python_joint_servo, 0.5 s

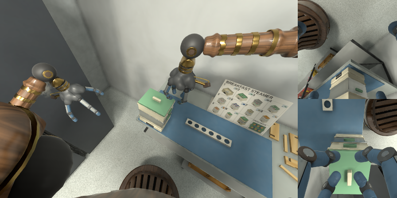R joints 34 106 -93 122 102 -79 -30, 531 -44 1201, 0 0 -100, -44 90 0, 46, tips 0 -33 179, 32 1 178, 0 33 179, -32 0 179. L joints -74 -61 97 130 83 -103 -94, 419 478 1095, 9 -26 -96, 44 88 -20, 195, tips 0 110 179, 110 0 179, 0 -110 179, -110 0 179. Torso joints 455. Base. Camera 108 19 1692, 59 13 -79, 22 -98 0
right.servo_j([0.601, 1.856, -1.625, 2.131, 1.784, -1.372, -0.525])
right.gripper.move(0.046)
right.move_thumb(0.000, -0.033, 0.179)
right.move_index(0.032, 0.001, 0.178)
right.move_middle(0.000, 0.033, 0.179)
right.move_ring(-0.032, 0.000, 0.179)
left.servo_j([-1.294, -1.063, 1.693, 2.263, 1.456, -1.798, -1.632])
left.gripper.move(0.195)
left.move_thumb(0.000, 0.110, 0.179)
left.move_index(0.110, 0.000, 0.179)
left.move_middle(0.000, -0.110, 0.179)
left.move_ring(-0.110, 0.000, 0.179)
torso.move(0.455)
base.move(0.000, 0.000, 0.000)

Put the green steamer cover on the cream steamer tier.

finish()
